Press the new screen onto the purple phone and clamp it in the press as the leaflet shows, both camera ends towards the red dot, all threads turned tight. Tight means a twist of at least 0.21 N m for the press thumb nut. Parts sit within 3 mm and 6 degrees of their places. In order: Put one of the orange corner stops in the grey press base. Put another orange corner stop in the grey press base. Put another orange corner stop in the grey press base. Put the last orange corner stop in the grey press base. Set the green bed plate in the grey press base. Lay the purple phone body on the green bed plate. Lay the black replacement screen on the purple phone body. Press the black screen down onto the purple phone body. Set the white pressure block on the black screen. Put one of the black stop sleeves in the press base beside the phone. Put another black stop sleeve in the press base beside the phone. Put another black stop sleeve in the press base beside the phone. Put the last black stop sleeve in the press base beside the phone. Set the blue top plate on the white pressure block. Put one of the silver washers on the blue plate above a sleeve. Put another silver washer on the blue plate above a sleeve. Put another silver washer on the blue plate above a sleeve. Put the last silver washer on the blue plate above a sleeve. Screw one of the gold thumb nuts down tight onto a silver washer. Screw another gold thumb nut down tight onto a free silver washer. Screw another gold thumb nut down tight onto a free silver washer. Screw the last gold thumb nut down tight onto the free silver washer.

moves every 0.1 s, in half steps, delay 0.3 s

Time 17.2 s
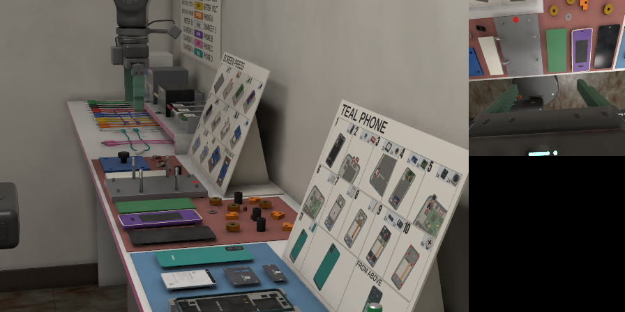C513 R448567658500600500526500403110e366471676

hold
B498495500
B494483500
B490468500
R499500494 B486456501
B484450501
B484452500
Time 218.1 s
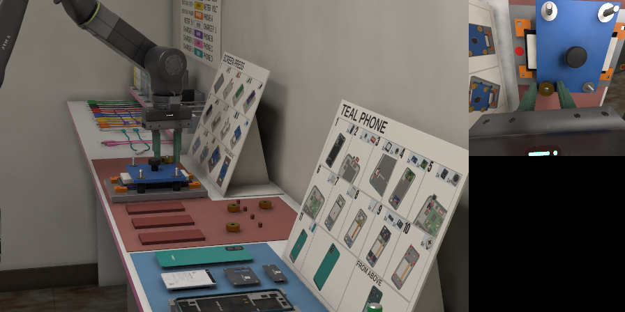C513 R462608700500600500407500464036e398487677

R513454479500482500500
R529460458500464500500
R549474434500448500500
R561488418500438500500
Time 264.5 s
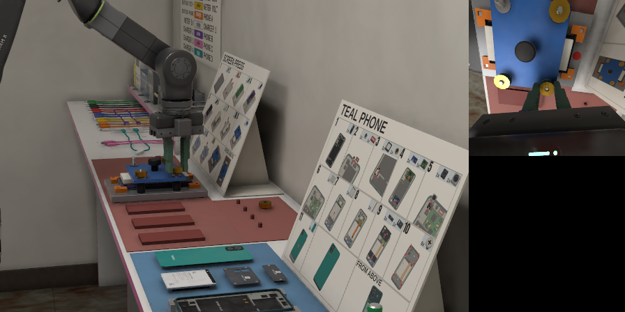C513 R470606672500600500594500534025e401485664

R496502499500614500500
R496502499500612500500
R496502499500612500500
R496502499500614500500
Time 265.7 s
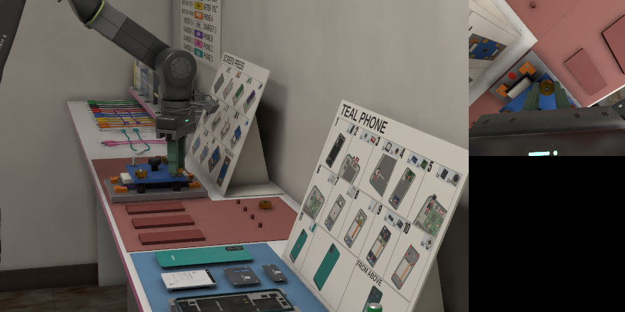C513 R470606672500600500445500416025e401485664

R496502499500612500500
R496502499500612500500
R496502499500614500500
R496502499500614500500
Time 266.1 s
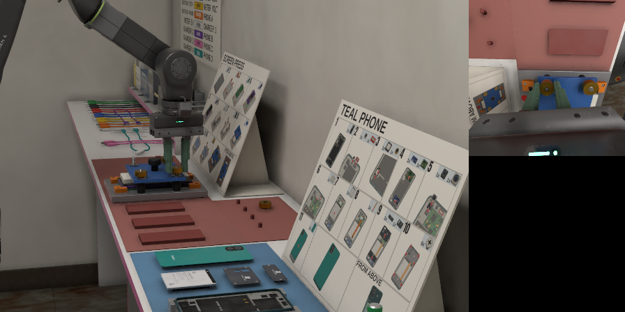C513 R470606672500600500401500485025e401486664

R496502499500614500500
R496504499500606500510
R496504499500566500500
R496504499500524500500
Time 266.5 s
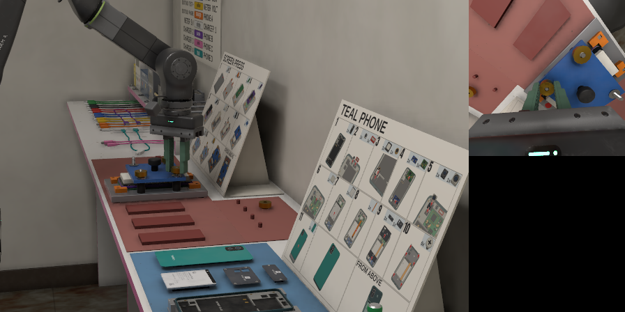C513 R470606672500600500423500563025e401486664

hold
hold
hold
R500498500500452500500
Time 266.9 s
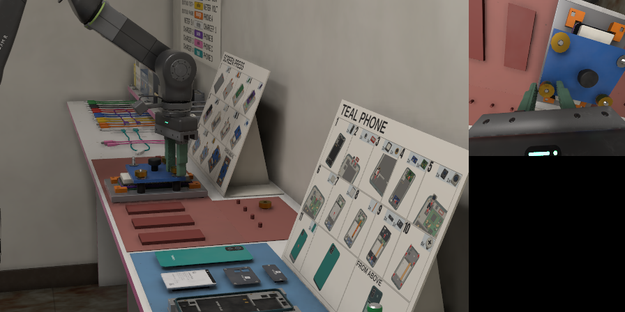C513 R469607672500600500444500583035e402486664

R500498500500402500500
R498498500500382500500
R498498498500380500500
R498498498500380500500
R500498500500382500500
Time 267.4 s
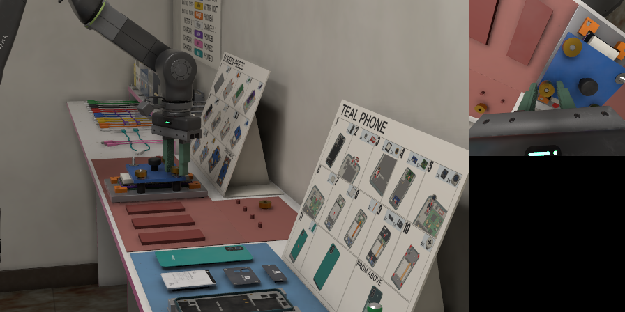C513 R469607672500600500413500549035e402486665

R498498500500382500500
R498500500500380500500
R498500498500380500500
R500498498500380500500
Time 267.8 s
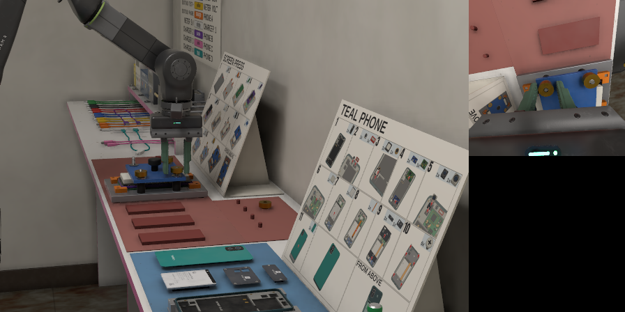C513 R469607672500600500407500463035e401486665

R500498498500380500500
R498498500500382500500
R498500500500382500500
R498500500500380500500
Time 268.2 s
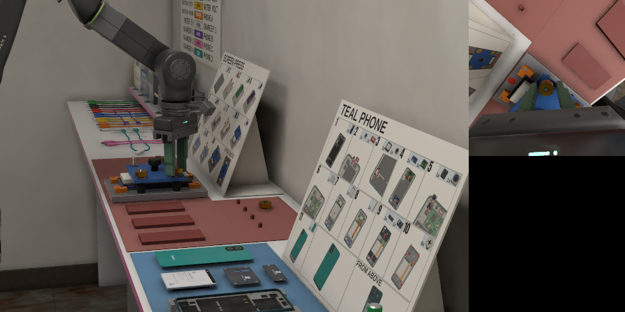C513 R469607672500600500471500404035e401486664

R498500498500380500500
R498498498500380500500
R498498500500382500500
R500498500500382500500
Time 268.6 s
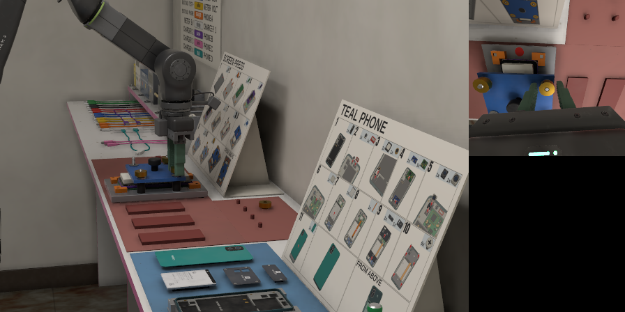C513 R469607672500600500557500417035e401486664

R500498500500380500500
R498498498500380500500
R498498500500380498500
R498500500500382498500
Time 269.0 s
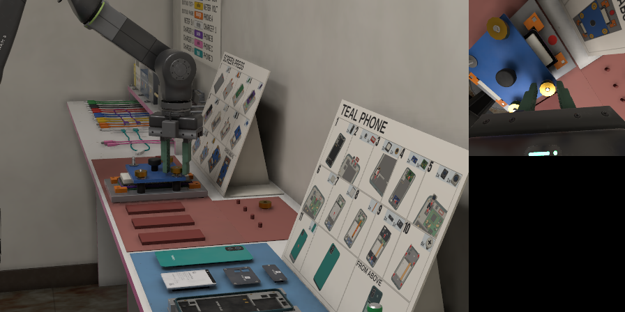C513 R469607672500600500600500492035e402486664

R498500500500382500500
R498498498500380500500
R500498498500380500500
R498498498500390500465
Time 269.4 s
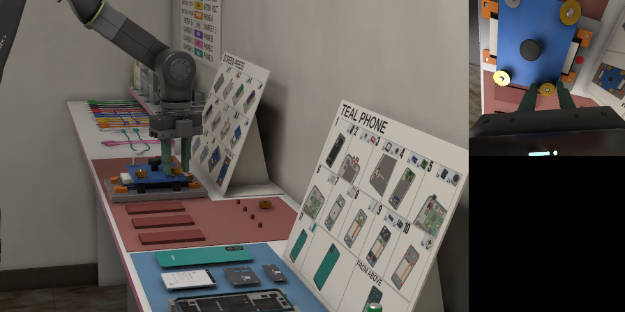C513 R469607672500600500569500573035e401486664

R498500500500430500500
hold
hold
hold
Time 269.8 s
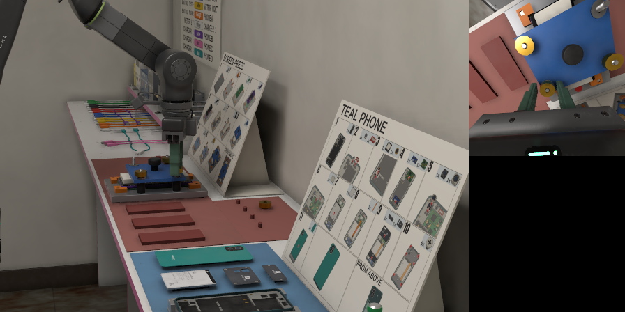C513 R469607672500600500493500600035e401486664

hold
hold
hold
R500498500500548500500
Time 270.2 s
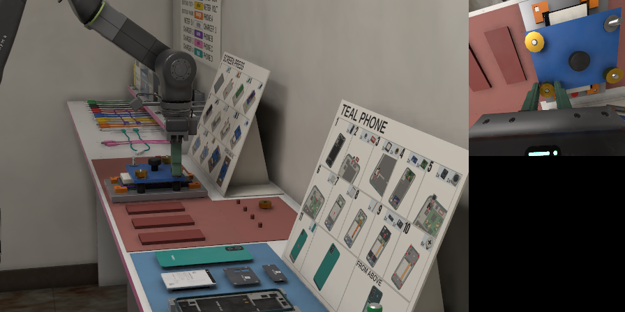C513 R469607672500600500489500599027e401486664

R500498500500598500500
R500498498500618498500
R500498498500620498500
R500498498500620500500
R498498498500614500500
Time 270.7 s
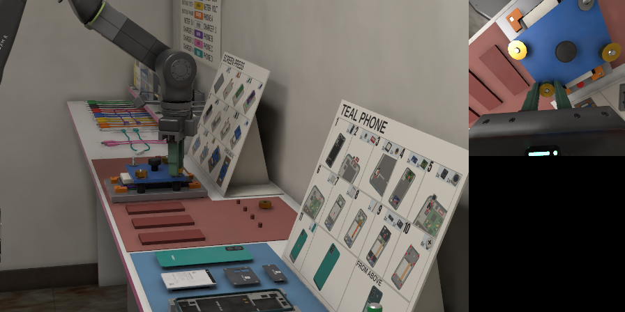C513 R469607672500600500545500589027e401486665

R497498496500586500500
R497498496500556500500
R497498496500542500500
R497498496500540500500
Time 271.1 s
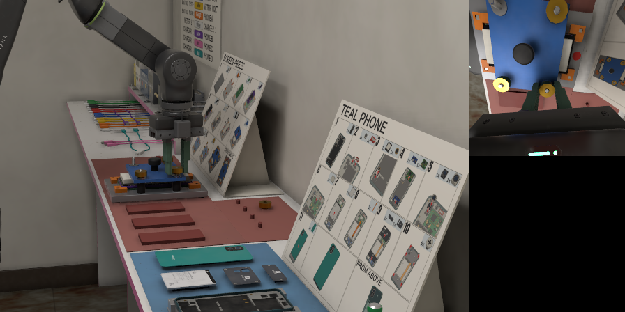C513 R470607672500600500595500531027e401486665

R497498496500540500500
R497498496500544500500
R497498496498572500500
R495498497498602500500
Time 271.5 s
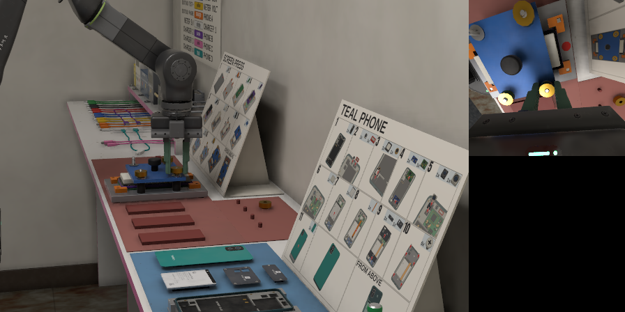C513 R470607673500600500600500500027e402486664

R495498497500616500500
R495498497500614500500
R495498497500586500500
R495498497500556502500
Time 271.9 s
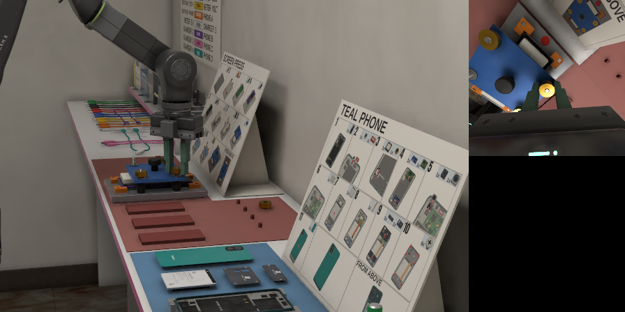C513 R470607672501600500578500437027e401486665

R498498498500542502500
R498498498500540500500
R498498498500540500500
R498498498500544500500
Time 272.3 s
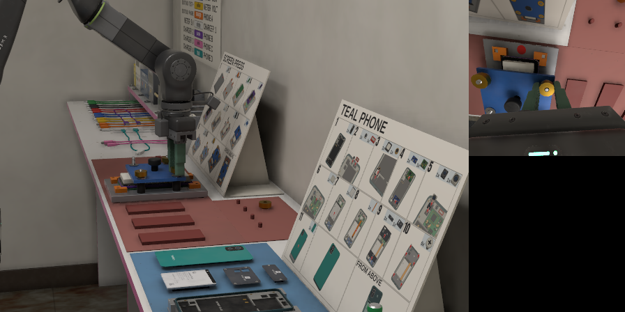C513 R470607672500600500537500407025e402486664

R498498498500572500500
R498498498500596500500
R498498498500582500500
R498498498500556500500
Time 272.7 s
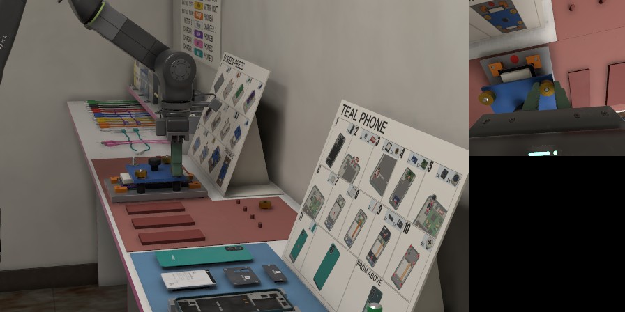C513 R470607672500600500498500400025e401486664

R498498498500542500500
R498498498500540500500
R498498498500540500500
R498498498500544500500
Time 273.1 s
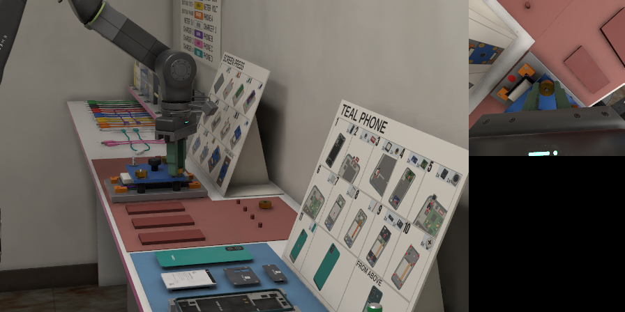C513 R470607672500600500451500413025e402486665

R498498498500572500500
R498498498500596500500
R498498498500582500500
R498498498500556500500
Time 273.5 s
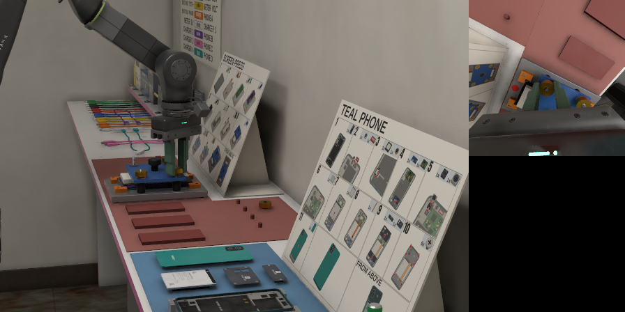C513 R470607672500600500421500439025e402486665

R498498498500544500500
R498498498500540500500
R496498499500538500500
R496498499500544500500
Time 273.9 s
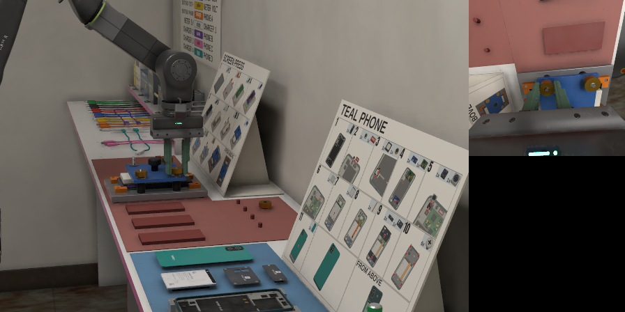C513 R470607672500600500401500484025e402486665

R496498499500572500500
R496498499500602500500
R496498499500616500500
R496498499500612500510
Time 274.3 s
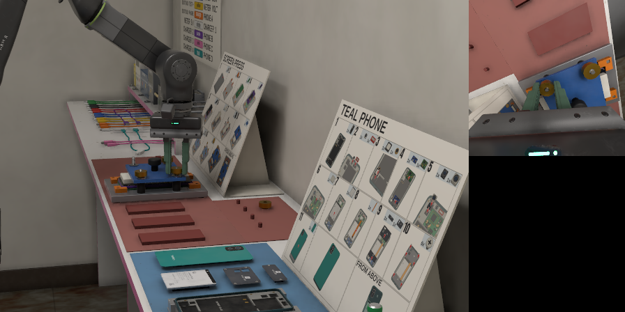C513 R470607672500600500403500523025e402486665

R496498499500570500500
R496498499500524500500
hold
hold
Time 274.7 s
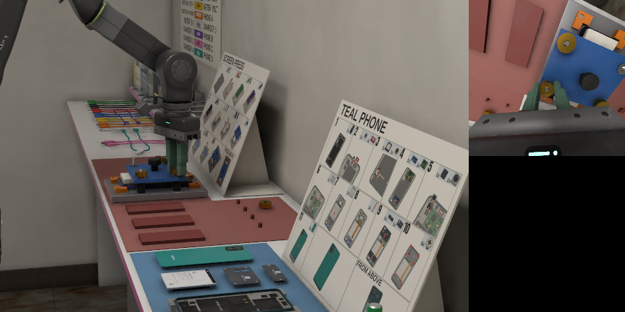C513 R470607672500600500443500582029e402486665

hold
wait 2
R498500498500452500500
R498500498500402500500
R500498500500382500500
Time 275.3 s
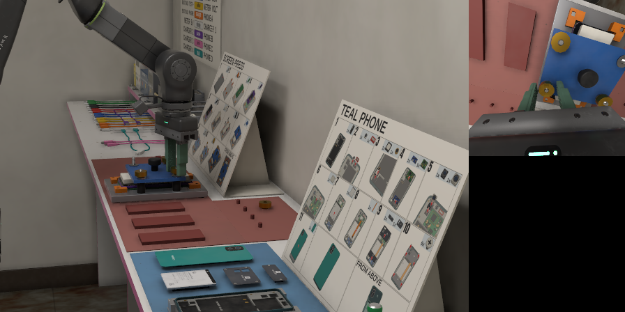C513 R469607672500600500444500583035e402486665

R500498500500380500500
R498498500500380500500
R498498498500382500500
R498498498500382500500
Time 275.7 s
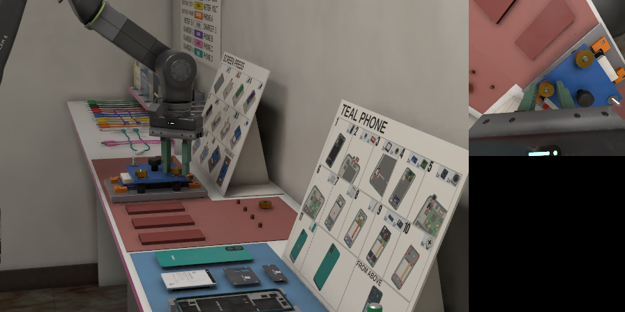C513 R469607672500600500401500517035e402486665

R498500500500380500500
R498500500500380500500
R500498500500382500500
R500498498500382500500
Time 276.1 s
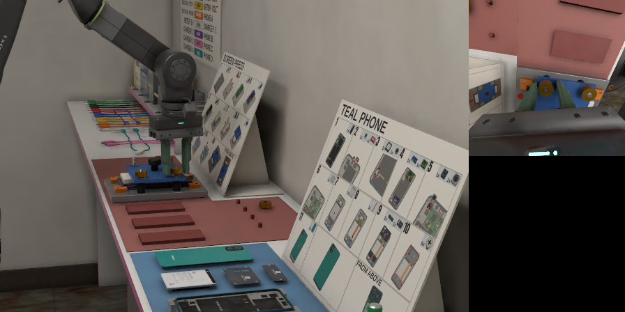C513 R469607672500600500425500434035e402486665

R498498498500380500500
R498498500500380500500
R498498500500382500500
R498500500500382500500
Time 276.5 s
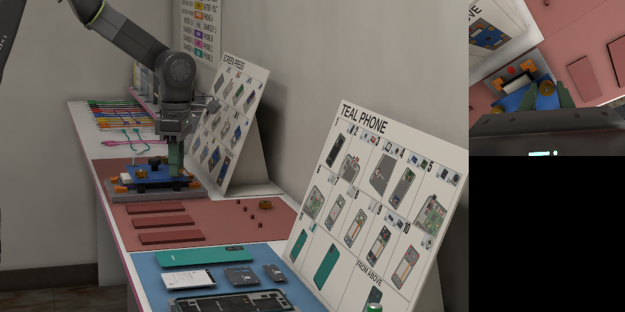C513 R469607672500600500504500400035e401486664

R498500498500380500500
R498498498498380500500
R498498498498380500500
R500498500500380500500
